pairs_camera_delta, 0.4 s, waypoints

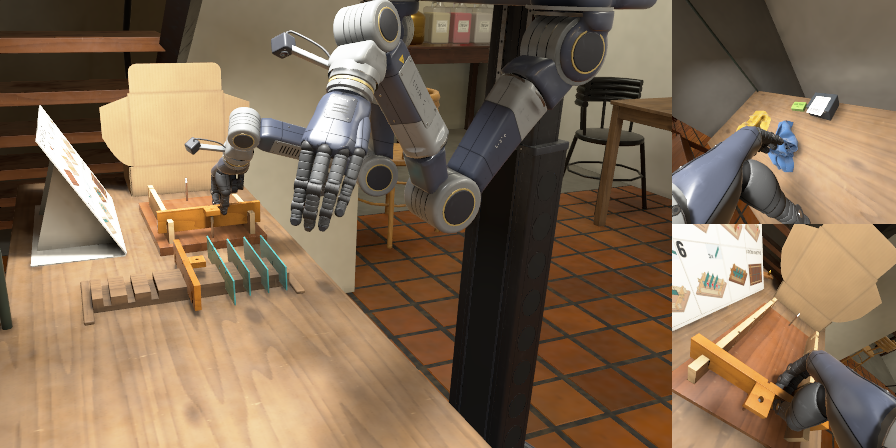R -260 -38 1519, -6 94 34, -40 -34 85, 6, tips 15 36 123, 24 57 125, 6 57 125, -10 41 58, -21 38 54. L -30 -28 833, -17 91 38, 18 -35 92, 96, tips 15 12 123, 21 -106 124, 4 -106 125, -13 -107 122, -28 -104 102. Base. Camera 1328, 3 -94 -34

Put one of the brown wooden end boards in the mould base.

R: position x=+0 y=+13 z=+4 rotation rx=+0.0 ry=+0.0 rz=+0.1 grip=-6 thumb thumb_x=+4 thumb_y=+30 thumb_z=-14 index index_x=-3 index_y=-16 index_z=-7 middle middle_x=+0 middle_y=-14 middle_z=-8 ring ring_x=+0 ring_y=+0 ring_z=-1 little little_x=+0 little_y=+1 little_z=+0 | L: position x=+0 y=+0 z=+0 | base forward=+0 left=+0 turn_left=+0.0
